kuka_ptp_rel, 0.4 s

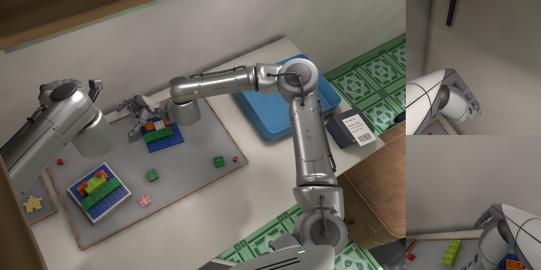R joints 95 54 -101 95 -135 18 -48, 711 -36 81, 10 77 -63, 99 -16 -4, 60, tips 10 -1 134, 16 103 135, 7 47 80, -11 43 72. L joints 132 58 -107 102 -112 60 -28, 697 82 378, 63 -53 -57, -64 -77 0, 0, tips 17 -43 134, 19 -56 136, 7 -47 74, -11 -45 66. Torso joints 549. Camera 160 162 1065, 33 -35 -88, -56 -82 12

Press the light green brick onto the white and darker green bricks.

R: PTP_REL {A1 -5.64, A2 -4.41, A3 6.69, A4 -1.25, A5 -6.01, A6 4.53, A7 3.12}
R: GRIP(59.7)
L: PTP_REL {A1 0.05, A2 0.01, A3 0.00, A4 0.09, A5 -0.02, A6 0.05, A7 0.07}
